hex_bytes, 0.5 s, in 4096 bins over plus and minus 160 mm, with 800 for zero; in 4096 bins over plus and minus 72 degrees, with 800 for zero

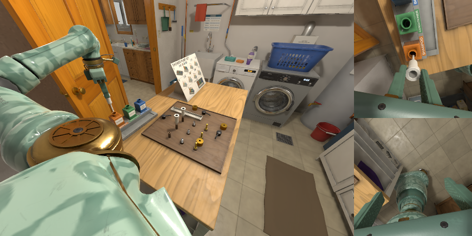R 355 230 23, 0 100 0, 57 0 -82, 110. L -332 262 501, -1 100 -1, 51 0 -86, 25. Base. Head 55 39. Camera 490, 0 63 78, 100 0 0

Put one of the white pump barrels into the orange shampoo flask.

8008008008008008000007F37F6976800800800CC6800800800800800
